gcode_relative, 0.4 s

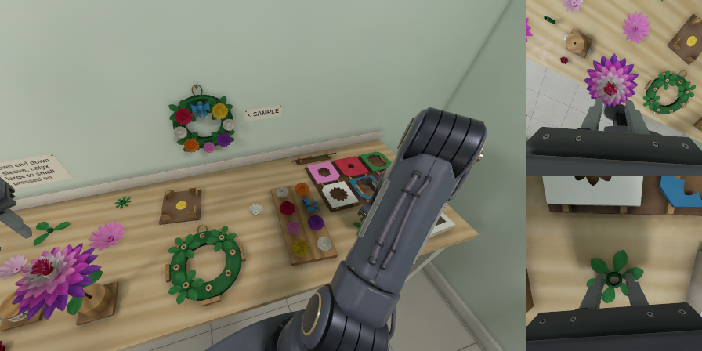R 263 -568 19, 0 0 -100, -9 -100 0, 36. L 447 266 343, 0 0 -100, 20 -98 0, 36. Base. Camera 44 -39 723, 62 -33 -72, -47 -88 0

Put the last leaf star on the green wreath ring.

T1 G91 G1 X-0.1 Y0.1 Z-0.6 A0.0 B0.0 C0.0 S23.0
